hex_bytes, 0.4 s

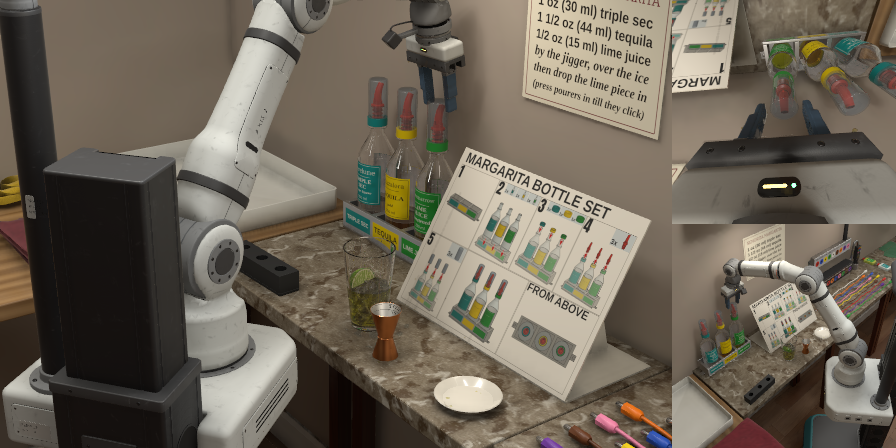R 189 540 1899, 14 99 10, -57 -1 82, 52. Base. Camera 865, 0 38 92, 100 0 0

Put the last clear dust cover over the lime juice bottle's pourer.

9F895562D83071481516F800800800
